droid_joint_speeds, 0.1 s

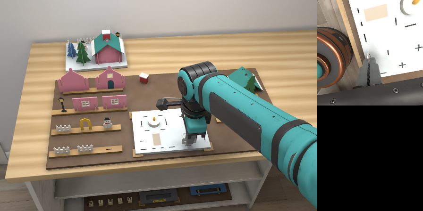R joints -34 -4 115 0 69 106, 508 298 55, 0 0 -100, 95 31 0, 2. Camera -108 299 841, 67 10 -73, 18 -98 3

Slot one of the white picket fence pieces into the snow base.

[0.01, 0.01, 0.02, 0.00, -0.03, -0.01, 1.00]
